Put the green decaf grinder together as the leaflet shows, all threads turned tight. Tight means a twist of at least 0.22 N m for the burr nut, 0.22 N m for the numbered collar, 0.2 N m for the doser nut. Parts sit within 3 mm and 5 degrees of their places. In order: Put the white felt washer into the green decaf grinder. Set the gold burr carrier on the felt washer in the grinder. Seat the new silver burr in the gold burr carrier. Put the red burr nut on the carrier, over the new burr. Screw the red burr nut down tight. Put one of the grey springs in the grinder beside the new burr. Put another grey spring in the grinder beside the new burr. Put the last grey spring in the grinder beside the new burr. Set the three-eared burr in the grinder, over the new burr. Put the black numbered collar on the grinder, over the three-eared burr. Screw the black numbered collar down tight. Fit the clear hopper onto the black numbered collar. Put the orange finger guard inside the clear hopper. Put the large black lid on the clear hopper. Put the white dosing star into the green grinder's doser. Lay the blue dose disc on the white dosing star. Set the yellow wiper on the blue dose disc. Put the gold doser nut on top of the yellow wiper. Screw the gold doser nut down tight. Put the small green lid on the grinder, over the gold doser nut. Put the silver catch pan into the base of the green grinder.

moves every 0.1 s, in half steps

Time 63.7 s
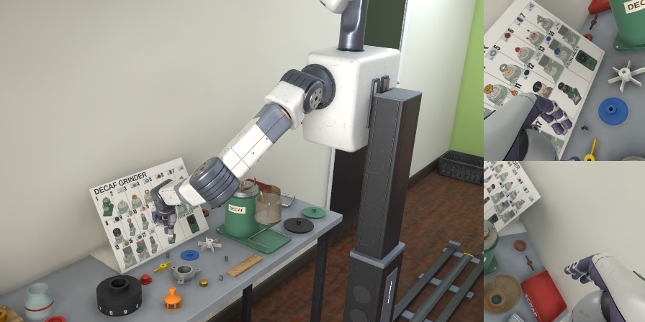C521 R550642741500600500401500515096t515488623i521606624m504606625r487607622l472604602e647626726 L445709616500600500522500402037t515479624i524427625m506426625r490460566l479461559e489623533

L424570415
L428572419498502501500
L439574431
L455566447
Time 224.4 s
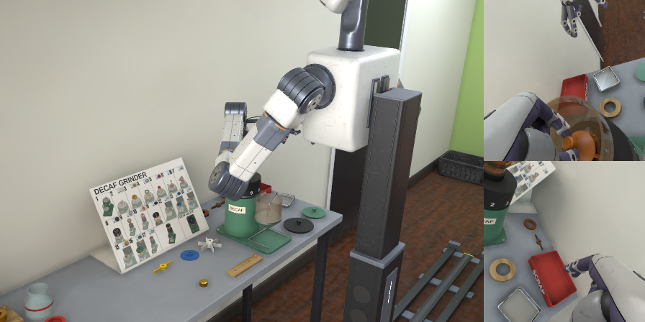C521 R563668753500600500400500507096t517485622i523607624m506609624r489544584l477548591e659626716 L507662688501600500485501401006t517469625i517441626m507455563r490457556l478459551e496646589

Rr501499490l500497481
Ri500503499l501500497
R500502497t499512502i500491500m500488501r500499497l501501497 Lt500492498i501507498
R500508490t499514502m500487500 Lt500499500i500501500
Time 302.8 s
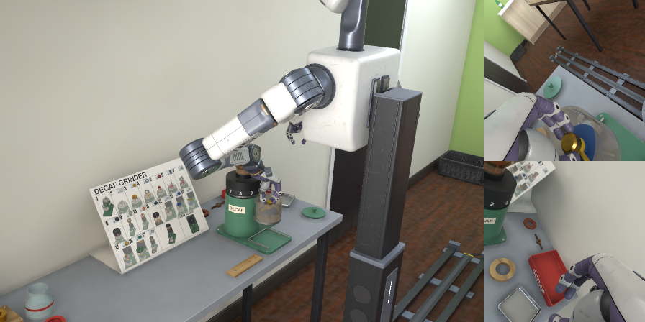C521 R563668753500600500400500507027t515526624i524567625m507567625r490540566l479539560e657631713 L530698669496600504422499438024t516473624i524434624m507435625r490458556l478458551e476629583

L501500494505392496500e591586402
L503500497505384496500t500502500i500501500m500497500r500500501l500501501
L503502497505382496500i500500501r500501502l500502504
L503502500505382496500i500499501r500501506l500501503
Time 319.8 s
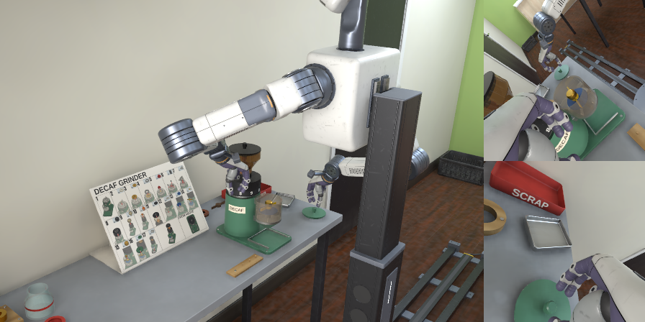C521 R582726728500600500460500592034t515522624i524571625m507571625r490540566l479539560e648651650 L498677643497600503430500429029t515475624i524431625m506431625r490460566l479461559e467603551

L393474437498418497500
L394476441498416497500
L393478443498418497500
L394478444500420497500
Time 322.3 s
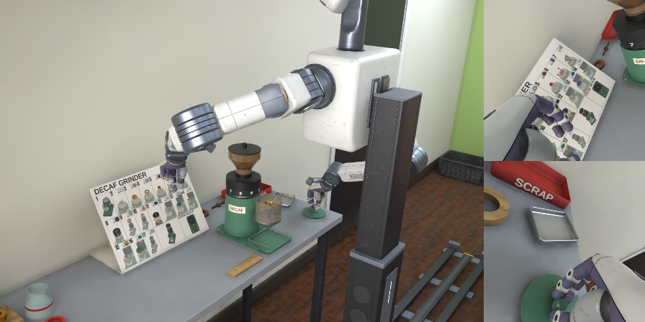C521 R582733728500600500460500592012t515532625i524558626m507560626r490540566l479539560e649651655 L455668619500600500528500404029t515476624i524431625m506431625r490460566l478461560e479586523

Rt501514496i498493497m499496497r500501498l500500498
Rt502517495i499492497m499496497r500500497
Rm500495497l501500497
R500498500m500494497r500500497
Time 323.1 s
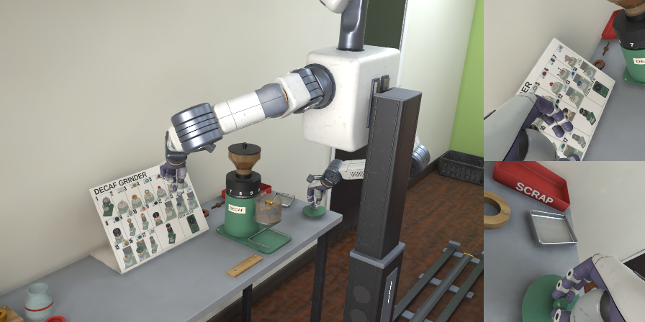C521 R582730728500600499459501591009t515534624i525557626m506560625r490540561l479540555e652650657 L455668619500600500528500404029t515475624i524431625m506431625r490460566l478461560e479585523

R458414451500472500500
R444406437500464500500t502514495m500493497r500501498l500501498
R436406426500458500500t503516494i498491496m500492497r500501498l500501498
R430410423500456500500t503518493i497490496
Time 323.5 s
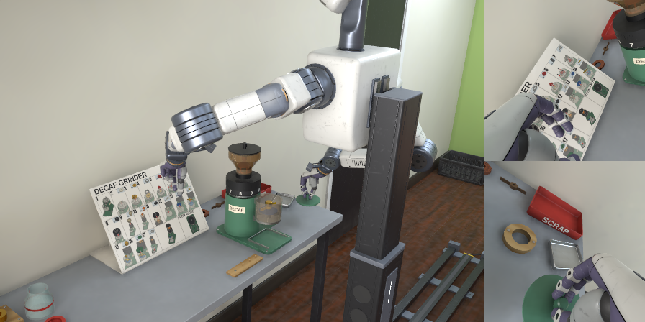C521 R572711716500600500439500579009t515535624i525557626m506560625r490541558l478541552e659646660 L455668619500600500528500404029t515476624i524431625m506431625r490460566l478461560e479586523

R429414418500452500500t503519493m500491496r500501499l500501499
R427416418498450501500l500501499
R427420415498448501500r499501499
R423424413497448500500e465520559
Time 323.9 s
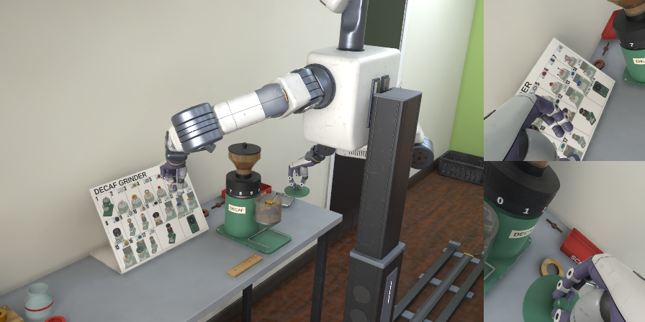C521 R560697702500600500419500559009t515535624i524557626m507560625r490542557l478542551e659646668 L455668619500600500528500404029t515476624i524431625m506431625r490460566l478461560e479586523

R420428410500450500500e446528551
R420436410500452500500e429536539
R418446407498456501500
R418460407497460500500
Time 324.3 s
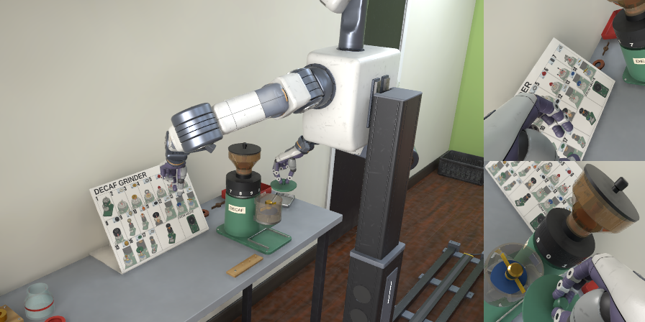C521 R543682682500600501403500526009t515535624i524557626m507560625r490542556l478542551e646653675 L455668619500600500528500404029t515476624i524431625m506431625r490460566l478461560e479586523

R429488418497466500500
R446518436500474500500
R467538462500482500500
R486538483498490501500
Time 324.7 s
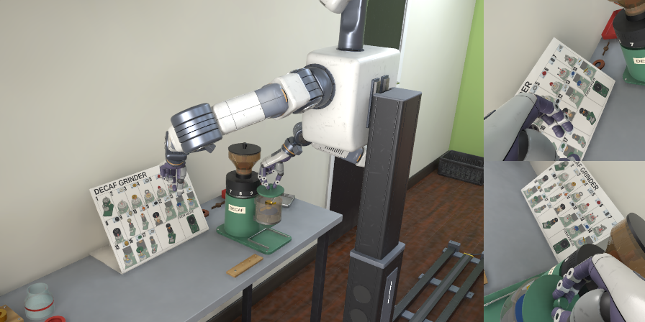C521 R531684669501600501400501507009t515535624i524557626m507560625r490542556l478542551e634657675 L455668619500600500528500404029t515476624i524431625m506431625r490460566l478461560e479586523

R498526497
hold
hold
hold
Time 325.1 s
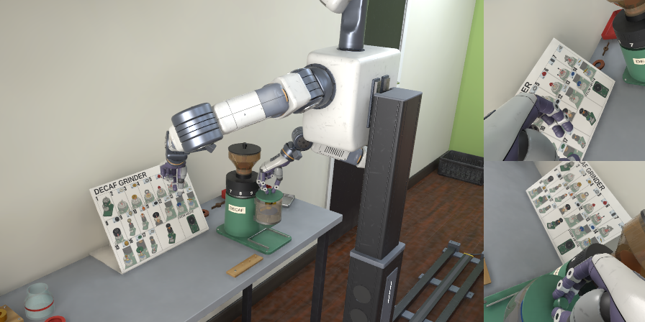C521 R531687668500600500400500505009t515535624i524557626m507560625r490542556l478542551e635657675 L455668619500600500528500404029t515476624i524431625m506431625r490460566l478461560e479586523

hold
R499500498
R498504497
R499508496501498502500
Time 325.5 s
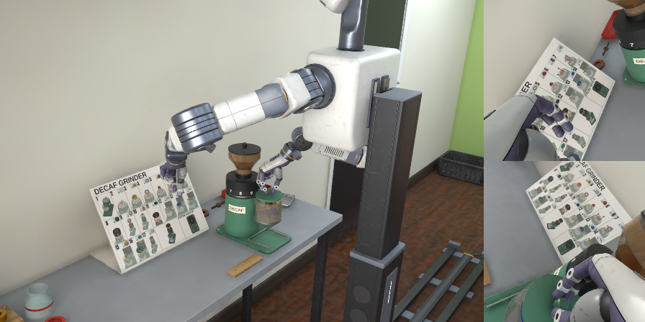C521 R531687668500600500400500506009t515535624i524557626m507560625r490542556l478542551e635657675 L455668619500600500528500404029t515476624i524431625m506431625r490460566l478461560e479586523

R499510498
R500512500
R500512500
R500510500
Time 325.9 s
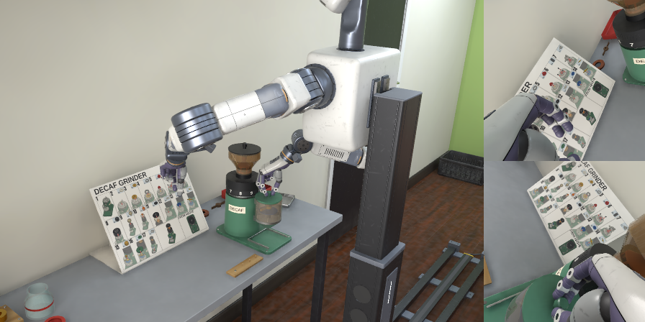C521 R531689668500600500400500505009t515535624i524557625m507560625r490542556l478542551e635657675 L455668619500600500528500404029t515476624i524431625m506431625r490460566l478461560e479586523

R500506500
R498506501
R497506500
hold
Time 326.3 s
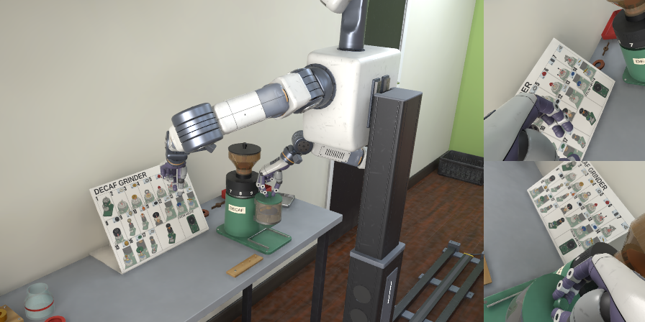C521 R531690668499600500400499505009t515534624i524556625m507559624r490542556l478542551e636657675 L455668619500600500528500404029t515476624i524431625m506431625r490460566l478461560e479586523

R500500500
hold
hold
hold
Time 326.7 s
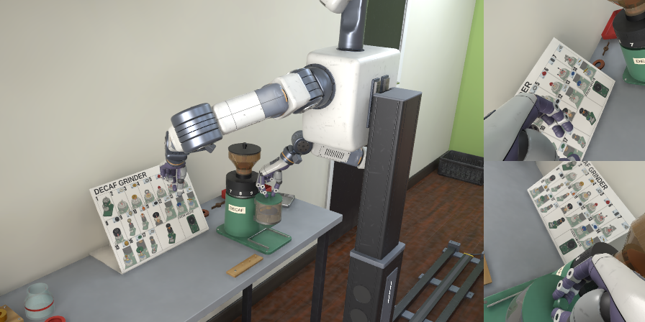C521 R531690668500600500400500505009t515534624i524556625m507560624r490542556l478542551e636657675 L455668619500600500528500404029t515476624i524431625m506431625r490460566l478461560e479586523

hold
hold
Rt502511497i499495498m499495498r500501500
Rt500501500i500499500m500499500r500501500
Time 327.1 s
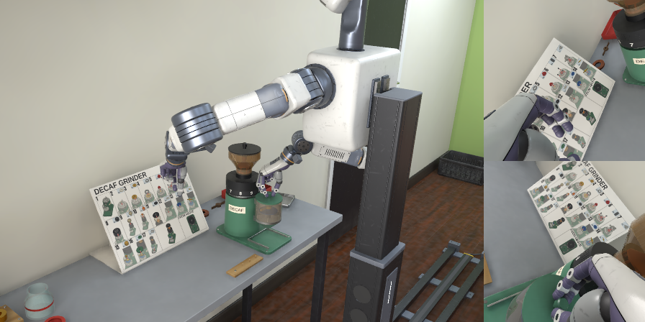C521 R531690668500600500400500505009t515534624i524557625m506560624r490542556l478542551e636657675 L455668619500600500528500404029t515476624i524431625m506431625r490460566l478461560e479586523

R499500498t500498500i500502500m500502500r500499500
Rt500496500i500504500m501504500r500499500
Rt500493500i500510500m500508500r500499502l500499501
Ri500510500m500508501r500500504l501498503
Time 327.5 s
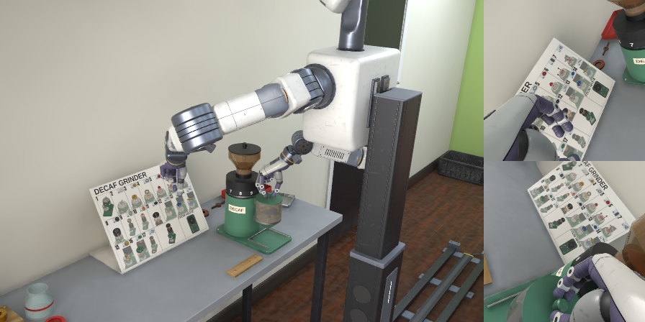C521 R531690668500600500400500505019t515529624i524561625m507564625r490541556l478542551e636657675 L455668619500600500528500404029t515476624i524431625m506431625r490460566l478461560e479586523

Rt500497500i500506500m500503501r500499504l501498506
Rr500499506l500500504
Rl500499503
Rr500500504l500500502
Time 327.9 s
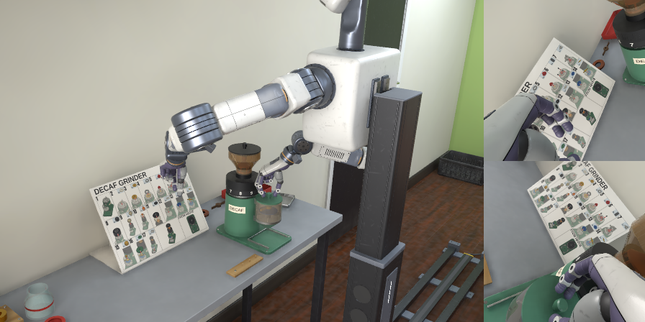C521 R531690668500600500400500505026t514526624i524568625m507567626r490540563l478540556e636657675 L455668619500600500528500404029t515476624i524431625m506431625r490460566l478461560e479586523

Rr500500502
Rr500500502l501500502
R500492500
R500478500
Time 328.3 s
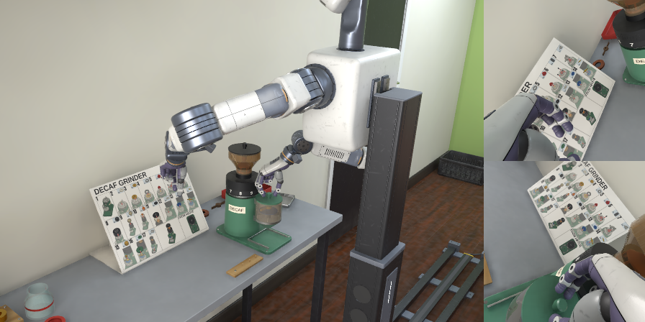C521 R531689668500600500400500505026t515526624i524568625m507567626r490540566l479539559e636657675 L455668619500600500528500404029t515476624i524431625m506431625r490460566l478461560e479586523

R504466499t500490500i500510500m499510500
R513462494499502498500t500478500i500522500m499522500
R529466497497502500500t501468500i500532500m500531500
R543470509496504501500t501474499m500527499
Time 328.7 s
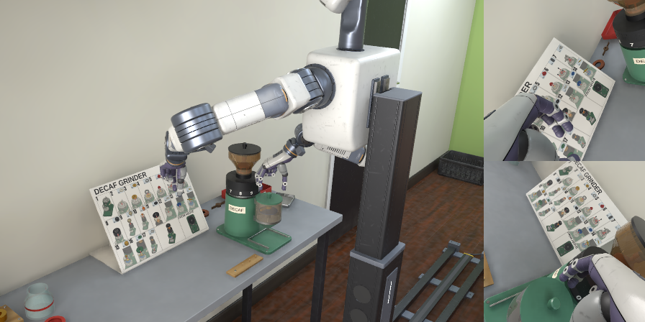C521 R534682667500600499400500506079t515500626i524595626m506593626r490540566l479539559e636657675 L455668619500600500528500404029t515476624i524431625m506431625r490460566l478461560e479586523

R552480536494504499500t500484498m500516499
R551494570494504499500i500505499
R546510596492506499500
R538522611490508500500t500499500
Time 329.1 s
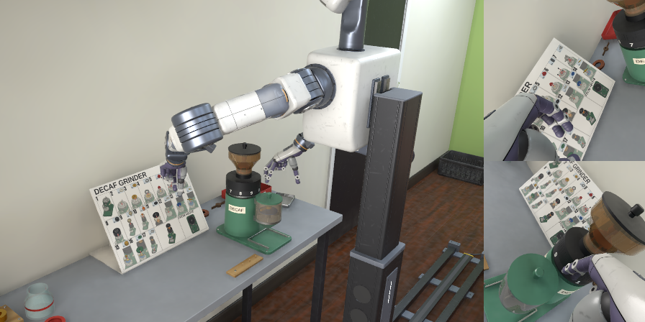C521 R544681681499600494400500509096t515490624i524604625m506604625r490540566l479539559e647651683 L455668619500600500528500404029t515476624i524431625m506431625r490460566l478461560e479586523

R532528613488508502500
R526532612488508502500
R522536613488508502500
R518538612488510502500
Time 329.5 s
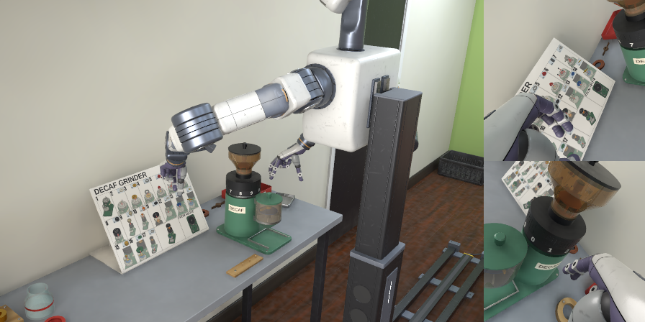C521 R548688703498599486401500515096t515490624i524604625m506604625r490540566l479539559e655643697 L455668619500600500528500404029t515476624i524431625m506431625r490460566l478461560e479586523

R518542612488510502500
R516544610488510502500
R515546611490510503500e493482539
R513548610490510503500e483490534
